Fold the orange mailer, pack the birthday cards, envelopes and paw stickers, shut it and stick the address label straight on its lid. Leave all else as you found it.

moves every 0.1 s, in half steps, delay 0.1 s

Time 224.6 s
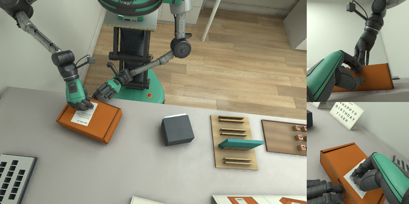C563 R439690337521598493516490402000t513541622i522549625m503550625r487553622l472553609e363637422 L440700353431520430484590541012t515467625i524440625m507440625r490460566l479461560e545684422

R517514539r501495498
Rt501502500 Lm500497501
Lm500497501
Lm499496501
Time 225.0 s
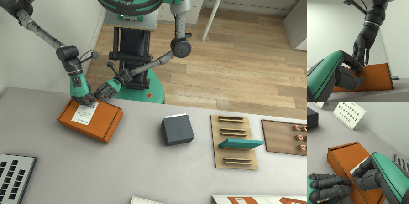C563 R441691343521598494516490402000t513541623i522548625m503549625r487551621l472553609e362637425 L441700353432520430484590541012t515467625i524440625m507442624r490460566l479461560e545684422

R499504504i501503501r500501500 L502496500t500503500i500497500m499493502
R493474504t500493501i502511503m500508502r499508502l499508502 L514478520t500508500i500492500m499486502
R484442506t500477502i502526504m499524503r498521502l498519503 L530458538t500513500i500487500m500479501
R468424507t500467501i502534501m500530501r500527501l500530500 L542444539t500516500i500484501m500481500
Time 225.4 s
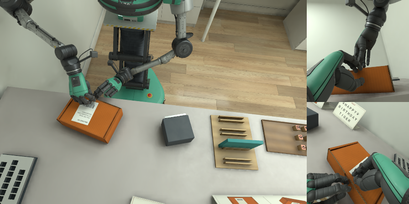C563 R440688343522597495516491402001t513538623i523554627m503554626r487556622l471557611e361636425 L442697355432520430484590541024t515472625i524435625m505432626r490460566l479461560e547684423

R453432509t501473500i499529499m501521499l501525498 L548438522t500518500i500482500m501485499
R438434510t501485499i498516497m501514498r502510499l502516498 L556432505i500488500m501493500
R429432512i498507498m501508499r501509499l501507499 L564428499
R427428513t501499500i499502499 L572424491
